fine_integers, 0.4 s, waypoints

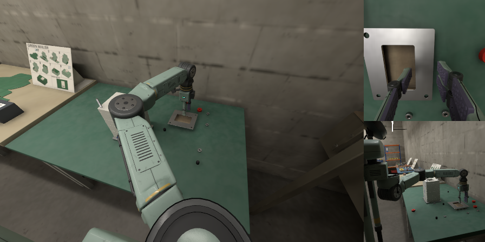R 822 172 50, 0 0 -100, 100 -1 0, 46. Base. Camera 234 23 571, 67 20 -71, 28 -96 0
82173,17184,5005,-22275,-22149,28,4561,0,0,0

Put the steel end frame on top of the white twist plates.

82135,17226,3052,-22402,-22095,-133,4561,0,26,1
